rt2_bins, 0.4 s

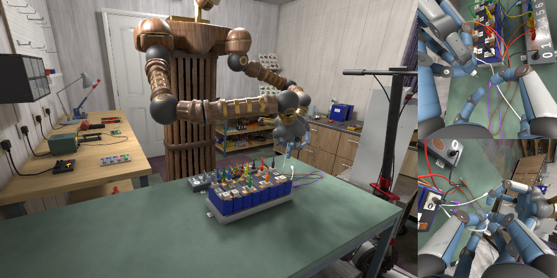R 588 207 223, -37 60 -71, 33 80 50, 6, tips 0 -15 178, 13 1 180, 0 11 178, -13 -1 178. L 558 242 175, 37 -60 -71, -81 -59 7, 24, tips 0 22 163, 150 1 154, 0 -21 163, -146 0 158. Base. Camera 1189 -501 529, -84 42 -33, 45 90 1

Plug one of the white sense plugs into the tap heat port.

0 128 128 128 128 128 128 255 128 125 130 134 128 132 128 133 132 124 128 131 100 171 163 128 128 128 223 128 128 128 122 127 133 128 128 128 128 128 128 128 128 128
